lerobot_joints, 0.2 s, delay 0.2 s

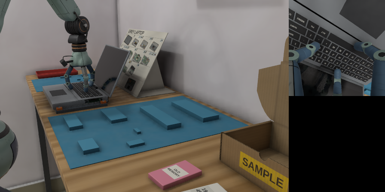R joints -26 10 123 -8 37 -59, 329 168 49, 1 0 -100, -2 100 0, 84, tips 0 -50 147, 43 25 146, -43 27 147. Torso joints 211. Base. Camera 70 -1006 345, 41 87 -28, 90 -43 -2
{"j1.pos": -26.1, "j2.pos": 10.5, "j3.pos": 123.0, "j4.pos": -7.8, "j5.pos": 37.2, "j6.pos": -59.1, "grip.pos": 59, "thumb_x.pos": 0.0, "thumb_y.pos": -49.5, "thumb_z.pos": 146.8, "index_x.pos": 42.9, "index_y.pos": 24.9, "index_z.pos": 146.4, "middle_x.pos": -42.7, "middle_y.pos": 26.9, "middle_z.pos": 146.6, "t1.pos": 210.5, "forward.pos": 0.0, "left.pos": 0.0, "turn_left.pos": 0.0}

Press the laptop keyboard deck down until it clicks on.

{"j1.pos": -25.3, "j2.pos": 11.5, "j3.pos": 122.2, "j4.pos": -7.7, "j5.pos": 38.0, "j6.pos": -59.2, "grip.pos": 64, "thumb_x.pos": 0.0, "thumb_y.pos": -50.9, "thumb_z.pos": 146.6, "index_x.pos": 43.0, "index_y.pos": 24.8, "index_z.pos": 146.5, "middle_x.pos": -56.0, "middle_y.pos": 17.1, "middle_z.pos": 146.3, "t1.pos": 210.3, "forward.pos": 0.0, "left.pos": 0.0, "turn_left.pos": 0.0}
